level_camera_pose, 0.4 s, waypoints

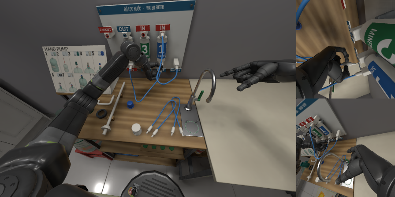R 280 237 277, -86 52 -3, 14 28 95, 72, tips 15 -12 123, 15 106 124, 6 44 74, -10 40 66, -21 39 60. L 61 329 489, 92 28 27, 30 -96 -1, 2, tips 16 -33 108, 27 -55 108, 7 -45 63, -10 -43 57, -21 -41 51. Base. Head 18 39. Camera 481, -4 75 66, 100 6 0
R570559319414552497514528595072t500500500i500500500m500500500r500500500l500500500 L515582372592528527530404499002t500500500i500500500m500500500r500500500l500500500 B500500500 E500500

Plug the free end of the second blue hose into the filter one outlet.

R570559319414551498515529595072l500499500 L515582372592528526530404499001t502492496i493506496l500499500 E496498
